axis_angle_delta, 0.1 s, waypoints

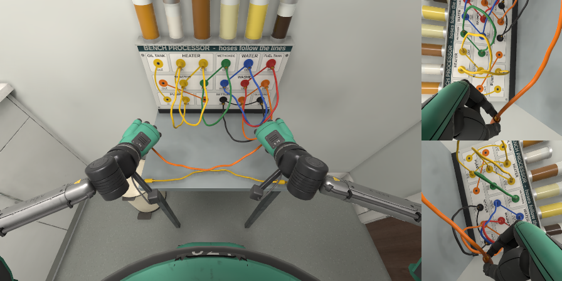R 423 -174 154, 55 -36 -76, 78 55 30, 2, tips 12 35 125, 16 58 126, 7 45 63, -10 43 56, -22 42 51. L 422 201 154, 56 46 -69, -75 63 -20, 2, tips 12 -35 125, 16 -58 126, 6 -45 63, -10 -43 56, -22 -41 51. Base. Head 0 50. Camera 102 0 578, 59 0 -80, 0 -100 0

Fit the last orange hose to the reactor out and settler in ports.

right position: 0.5 1.5 0.3; rotation: 0.32 -0.23 0.92 6.3; gripper: 0.0; thumb: 0.3 1.6 -0.5; index: 0.2 -1.6 -0.6; middle: 0.0 0.0 0.0; ring: 0.0 0.0 0.0; little: 0.1 -0.1 0.1
left position: 0.3 0.2 0.3; rotation: -0.12 -0.13 -0.98 6.3; gripper: 0.0; thumb: 0.3 -1.6 -0.5; index: 0.3 1.5 -0.5; middle: 0.0 0.0 0.0; ring: 0.0 0.0 0.0; little: 0.1 0.1 0.1
